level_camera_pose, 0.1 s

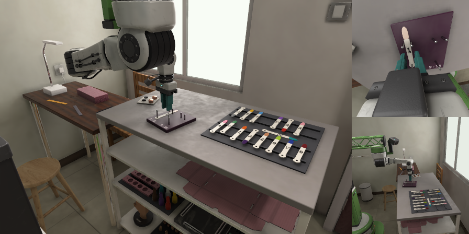R -47 411 959, 0 100 0, 66 0 -75, 24. Base. Camera 1321, -1 44 90, 100 1 0
R488603490500600500566500425024 B500500500

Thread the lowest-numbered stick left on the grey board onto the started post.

R496596485500600500567500426024
